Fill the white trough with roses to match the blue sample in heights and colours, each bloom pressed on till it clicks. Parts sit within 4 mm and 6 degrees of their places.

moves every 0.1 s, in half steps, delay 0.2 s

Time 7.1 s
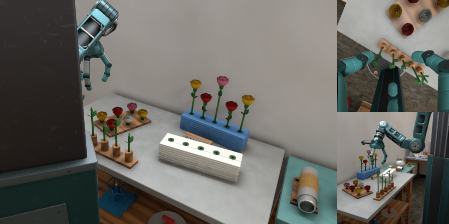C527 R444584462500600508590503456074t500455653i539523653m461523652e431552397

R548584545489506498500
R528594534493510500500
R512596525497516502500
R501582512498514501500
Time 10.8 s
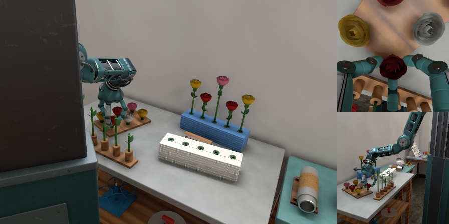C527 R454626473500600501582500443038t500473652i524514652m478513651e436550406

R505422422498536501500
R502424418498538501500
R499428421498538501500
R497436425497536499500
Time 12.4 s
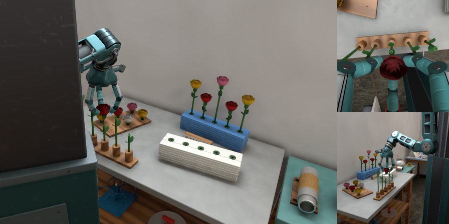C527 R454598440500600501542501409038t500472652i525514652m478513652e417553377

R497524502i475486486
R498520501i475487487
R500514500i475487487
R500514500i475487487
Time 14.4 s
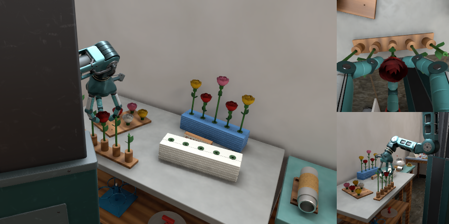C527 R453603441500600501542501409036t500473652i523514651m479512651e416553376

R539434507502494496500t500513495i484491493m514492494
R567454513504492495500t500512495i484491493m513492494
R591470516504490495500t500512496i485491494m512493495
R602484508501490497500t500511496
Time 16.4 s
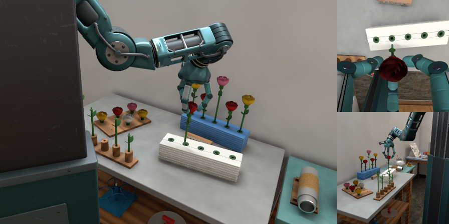C527 R526588434500600500555500417037t500473652i524514652m478512651e473537400

hold
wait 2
R503502508
R506506515
R505510518501500497500
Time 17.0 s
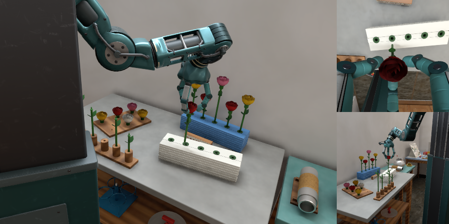C527 R526588434500600500555500417037t500473652i524514652m478512651e473537400

R505512514
R503512508
R501512502
R500514500
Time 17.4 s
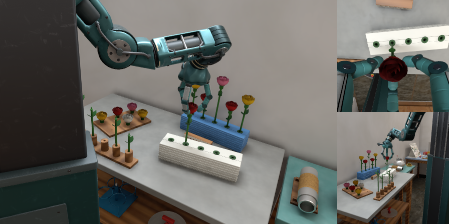C527 R527591437501600500555500416037t500473652i524514652m478512651e473536401

R500518500
R500524500
R500532500
R500538500
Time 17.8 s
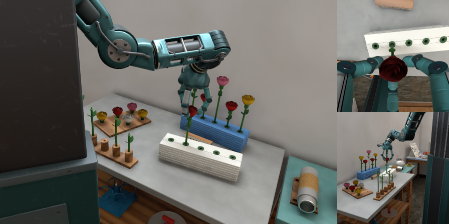C527 R527595437501600501555500417037t500473652i524514652m478512651e473536401

R500538500
R499528498
R499516498
hold
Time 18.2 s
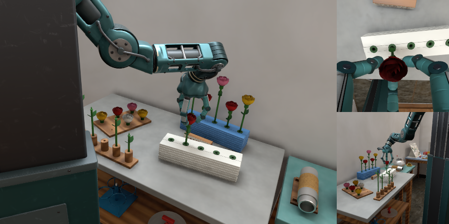C527 R527602437501600501555500417037t500473652i524514652m478513651e474536402

R500502500
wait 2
R500500500t500507497i490494496m509495496
R500498500t500503499i496498499m503498499
Rt500499500i501500500m499500500
R500496500t500499500m499501500
Rt500498500i501501500m499501500
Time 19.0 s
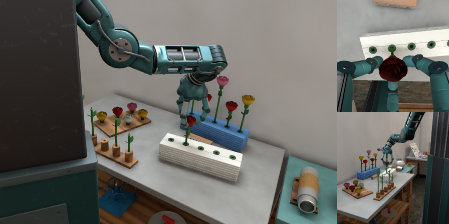C527 R527603437501600501555500417039t500472652i525514652m478513651e474536402

R500492500t500498500i502501500m498501500
R500474500t500494500i505503500m494503500
R497454502t500491500i508505500m491505501
R482452512m492505501
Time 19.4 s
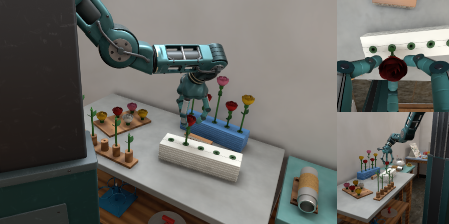C527 R527600437501600501555500417045t500468652i527516652m475515651e473536401

R463464523
R435490540m497502500
R415510553498502501500m498501500
R404524558499504503500
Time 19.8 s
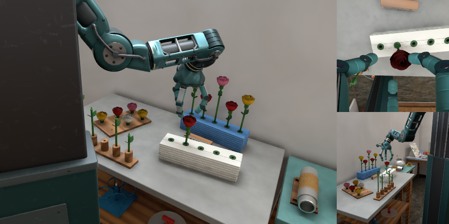C527 R520593442502600501555500416061t500461652i534520652m467519652e467540402

R404526558499504503500
R403530557501504502500
R403530557501504502500
R403530557501504502500
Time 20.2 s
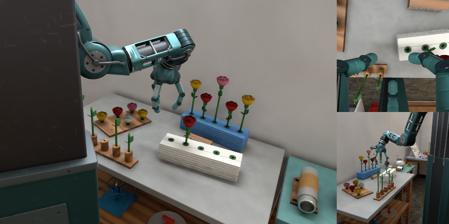C527 R499598455500600500553500415062t500461652i534520652m466520652e453546404

R403530557500504500500
R403530557500504500500
R403530557500504500500
R404530558503504501500
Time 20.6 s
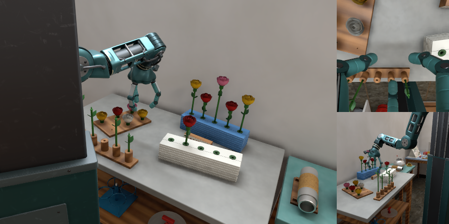C527 R479605467500600499550499413062t500461652i534520652m466520652e442549404

R403532557503504501500
R402534555
R405532555501504502500
R407532556
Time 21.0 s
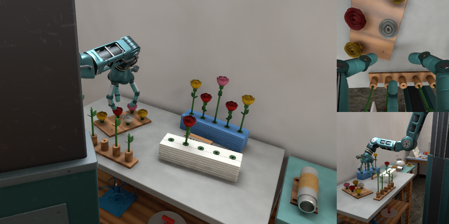C527 R458612479500600499548499412062t500461652i534520652m466520652e435550406

R417534552503504501500
R442540535
R471540518
R491530504
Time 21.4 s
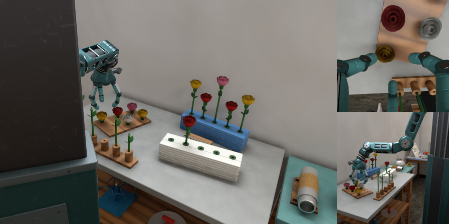C527 R441619489500600500546500411062t500461652i534520652m466520652e431549411

R500514500500500500500
hold
R500500500
hold
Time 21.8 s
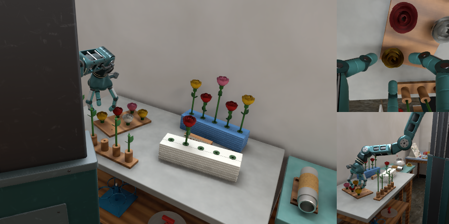C527 R440623490500600500545500411062t500461652i534520652m466520652e431549413

hold
R500514500t500504500i496498500m504498500
R502530499
R502536499t500504500i496498500m504498500
R500534500t500504500i496498500m504498500
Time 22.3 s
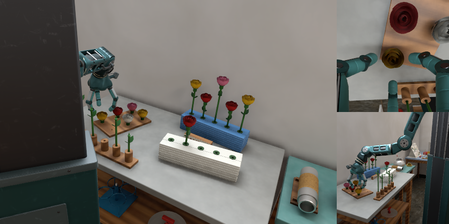C527 R440625490500600500546500411059t500463652i533519652m467519652e432548414

R500526500t500504500i496498500m504498500
R500516500t500504500i496498500m504498500
R500508500t500504500i496498500m504498500
Rt500504500i496498500m504498500
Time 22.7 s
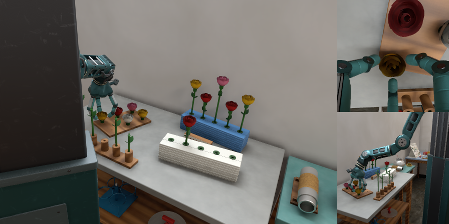C527 R440632490500600500546500411048t500468652i528516652m472516652e432547416

Rt500504500i496498500m504498500
R499496498t500499500i496498500m504498500
R501476497t500501499i498499499m502499499
R503450493501502502500t500506498i493496497m507496497
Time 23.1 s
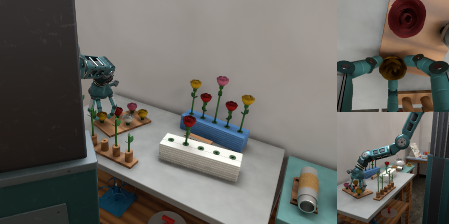C527 R440632490500600500545500411041t500471652i525515653m475514652e432547416

R506424477501508502500t500511497i488493495m512493495
R510410454500514500500t500511496i487492494m513492494
R512402443502518499500t500510497
R514400439500522500500m512493495
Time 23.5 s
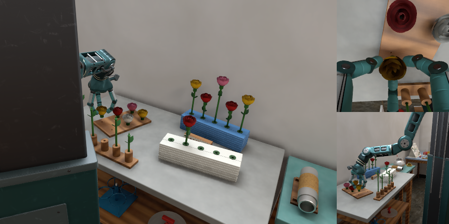C527 R441620486500600501542501409038t500472652i524514652m477513652e430551406

R512402436499526498500i488493495
R508406434499530498500
R501412427497530499500
R497416417498532501500
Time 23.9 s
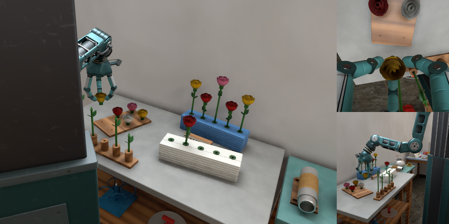C527 R443599473501600502527502404036t500474652i523513651m477513651e426553392

R493422415498532501500
R492428418496532501500
R495444433496526501500
R497460453497520502500
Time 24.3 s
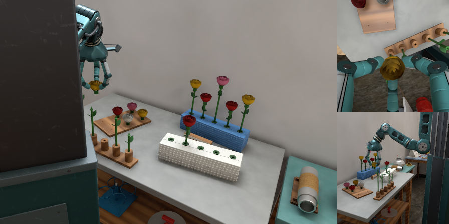C527 R442582456501600502504502400035t500474652i523513651m478513651e423553381

R499480477498512501500
Rt500506498i491495497m509494496
R500500500t500504498i493496498m507496497
hold
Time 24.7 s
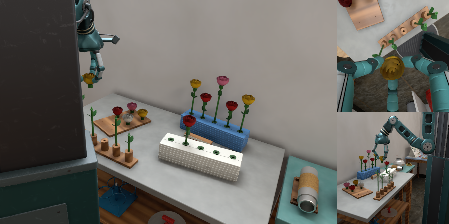C527 R442575448500600501491501400035t500474651i523513651m478513651e421553378

R500502500
R500510500t500505498i492495497m507495497e501510502
R500526500t500507498i491494496m509495496e501528502
R500542500i489493496m510494496e501542502
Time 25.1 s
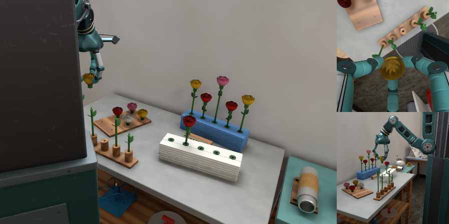C527 R442575448500600501491501400036t500474651i523513652m478513651e422554378

R500548500t500508497i488493495m511493495e500546500
R500544500e501546502
R500534500i489493495e502538503
R500518500i490494496m510494496e502522503
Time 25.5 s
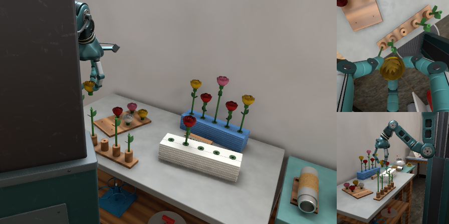C527 R442584448500600500491500400035t500474651i523513652m478513651e422563378

Ri489493495m511493495e501506502
hold
hold
hold
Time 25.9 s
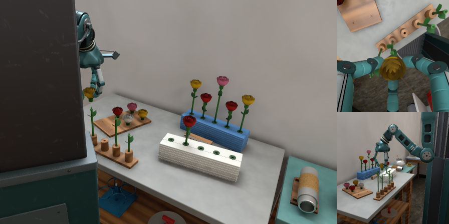C527 R442587448500600500491500400037t500473651i524514652m477513651e422566379

R498514501t500512495i484490493m515491493
R497526502t500521491i474485486m525485486
R497526499t500526487i469481480m531482480
R499518498i469481480
R500514500i469481480
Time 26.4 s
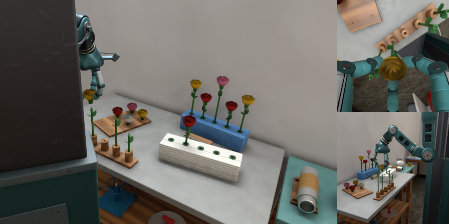C527 R441591448500600500491500400037t500473651i523513652m478513651e421566376

R500514500
R500516500i469481480
R500518500
R500520500
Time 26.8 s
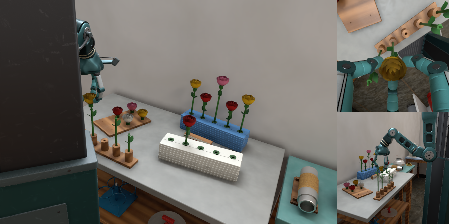C527 R441594448500600500491500400036t500473651i523513651m478513651e420565374

R500522500
R499526498
R499530498
R499532498
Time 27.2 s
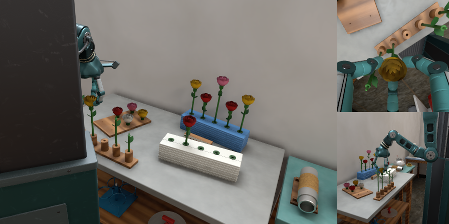C527 R442596448500600502491502400036t500473651i523513651m478513650e420565373

R499534498
hold
hold
R498532494
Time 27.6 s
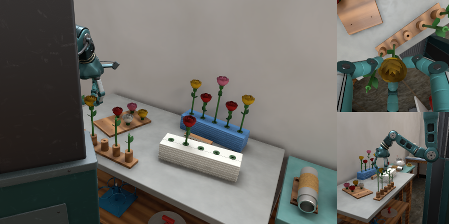C527 R442596449501600503491503400035t500474651i523513650m478513649e420565373

hold
R498528494t500523490i472484485m527484485
R497508495t500519492i477486489m523487489
R498482497t500516494i480488491m520489492
R500446500t500514495i482490492m518490492
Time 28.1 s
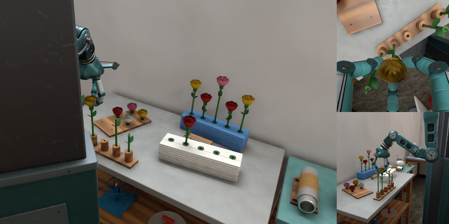C527 R441596448500600502491502400036t500473651i523513650m478513650e420565373

R506416501t500513496i483490493m517490493
R525424498497498499500t500512496i484491494m515491494
R553448496i485492494m514492494
R583468494497496499500t500511496i486492494
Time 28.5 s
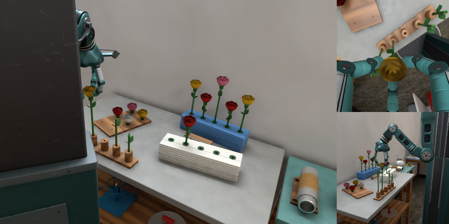C527 R443583448500600500492500400037t500473652i523514651m477513651e423566382

R604480492498494501500
R614486490498494501500t500510496m513492494
R614486490500494500500i487492494
R613486488502492499500
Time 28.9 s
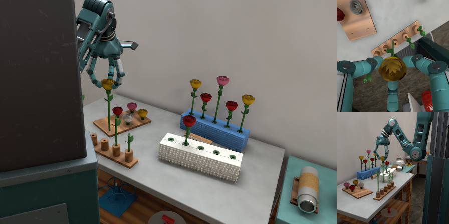C527 R463578446499600499495499400037t500473652i524514652m477513651e431566394

R612488487502492499500
R613488488500492500500t500510497i487493495m512493495
R613490488499492498500
R610492488499492498500
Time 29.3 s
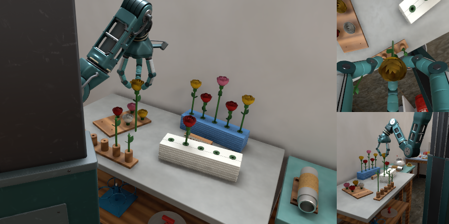C527 R487575444499600500501500400038t500472652i524514652m477513651e447562400

R603496488499494498500
R576508491502496499500
R547518495
R519518496
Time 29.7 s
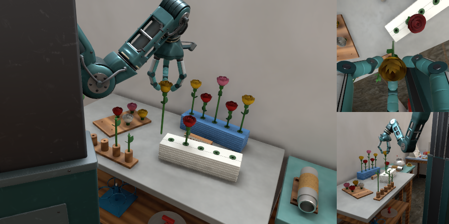C527 R508575441499600500506500400038t500472652i524514652m477513651e461556402

R504508499499500498500
R498504501
hold
hold
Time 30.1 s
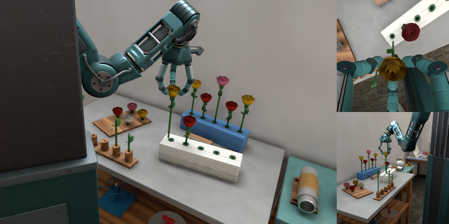C527 R511577441500600500506500400038t500472652i524514652m477513651e462556402

hold
R505502504
R511504509502500499500
R512506511
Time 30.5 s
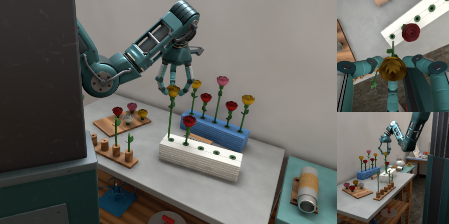C527 R511577441500600500506500400038t500472652i524514652m477513651e462556402

R510510508
R505512504
R501512502
R500514500
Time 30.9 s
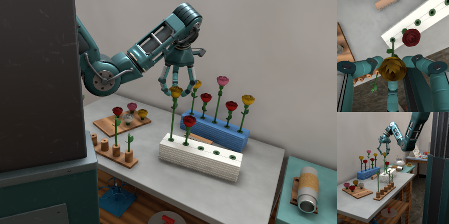C527 R514579443500600500506500400038t500472652i524514652m477513651e463555402

R499518498
R499526498
R500532500
R500538500
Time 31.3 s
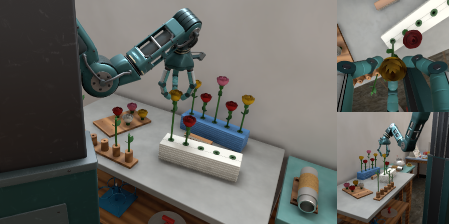C527 R513583443500600500506500400038t500472652i524514652m477513651e461556401

R500538500
R500528500
R500516500
hold
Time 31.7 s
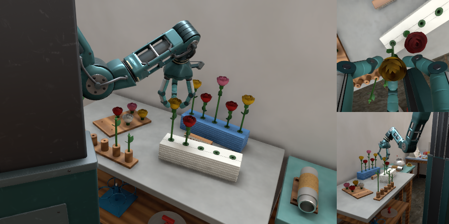C527 R514591443500600500506500400038t500472652i524514652m477513651e459557400

hold
Rt500507497i490494496m509494496
Rt500502499i497498499m503498499
R500498500t500499500i501500500m499500500
Rt500499500i501501500
R500496500t500498500i501501500m499501500
R500492500t500498500i502501500m498501500
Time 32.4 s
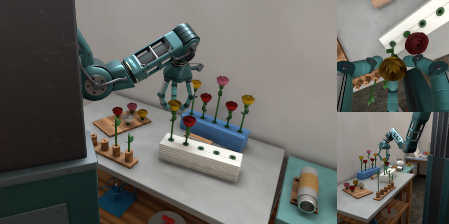C527 R514591443500600500506500400041t500471652i525515652m476514652e459558400

R500476500t500494500i505503500m494503500
R498460501t500491500i508505500m491505500
R492454513
R483460528
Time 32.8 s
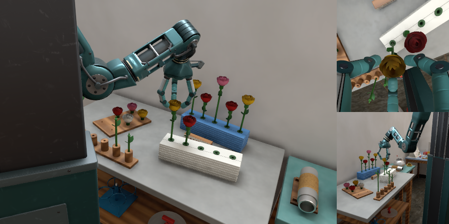C527 R513586443500600501506501400052t500465652i529517652m471517652e460557401

R466482553501500497500
R450506573
R439524581
R434534577498502501500
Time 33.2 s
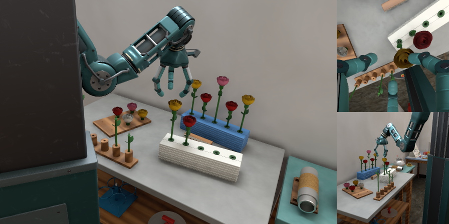C527 R507582453502600501506501400062t500461652i534520652m466519652e458557405

R433540572499506503500
R432544568499506503500
R432548563501506502500
R432550563501506502500
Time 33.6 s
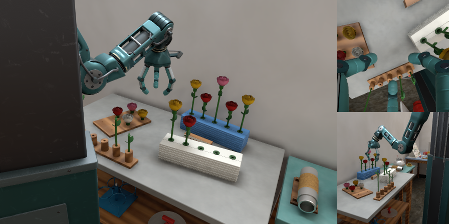C527 R493590469500600499503499400062t500461652i534520652m466519652e450558410

R430550565500506500500
R429548566500506500500
R429548563
R429550563503504501500
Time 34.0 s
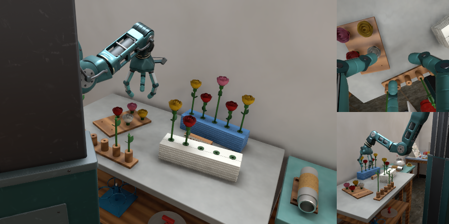C527 R479601482500600499499499400062t500461652i534520652m466519652e443559413

R431550562
R430550560503502501500
R431550559502502499500
R440550553502504499500
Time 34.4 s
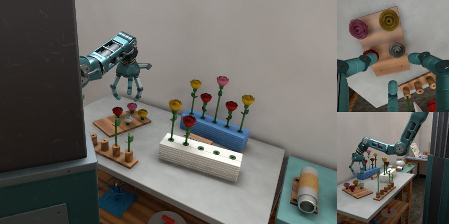C527 R464612496499600499497499400062t500461652i534520652m466519652e438559418

R459548535
R480544516
R495528503
R499512498
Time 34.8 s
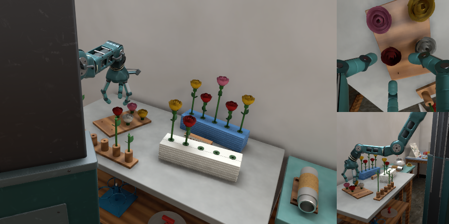C527 R455622504500600499495499400062t500461652i534520652m466519652e435556423

hold
hold
hold
hold
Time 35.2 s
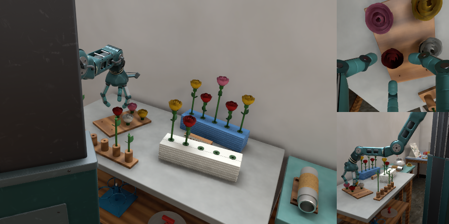C527 R454623504500600500495500400062t500461652i534520652m466519652e435556423

R500514500t500504500i496498500m503498500
R500530500
R500536500t500504500
R499534503t500504500i496498500m503498500
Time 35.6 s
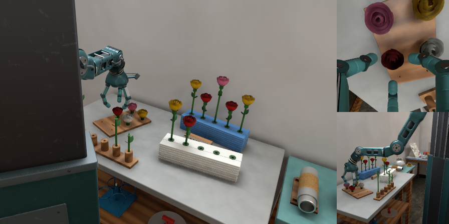C527 R454627504500600500495500400057t500463652i532518652m468518652e435556424

R498526501t500504501m503498501
R500516500t500504501i497498501m503498501
Rt500504500i497498500m503498500
R500502500t500506500i496498500m504497500
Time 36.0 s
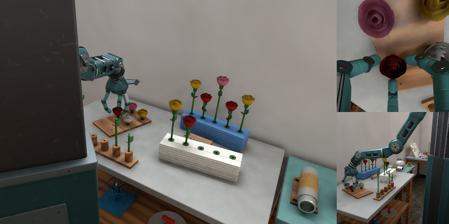C527 R454632504500600500495500400049t500468653i528516652m471517653e436555426

Rt500506500i496497500m505497500
R499496498t500505500i496498500
R501478497t500502500i499500500m501499500
R505458489t500505497i494496497m506497497
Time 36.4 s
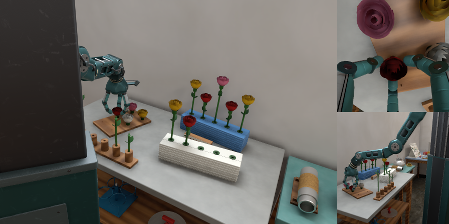C527 R454632504500600500495500400041t500473653i525515653m475515653e436555426

R513448462500504500500t500510496i489493495m511493495
R521446432498508501500t500512495i486492494m514492494
R528448410498512501500
R533450403500512500500
